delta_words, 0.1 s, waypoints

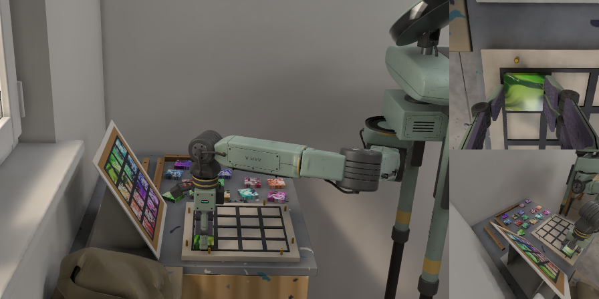R -30 806 1414, -1 100 0, -2 0 100, 49. Base. Camera 847, 1 37 93, 100 -3 0

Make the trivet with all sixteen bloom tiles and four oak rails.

R right 0 open 10 B500500500
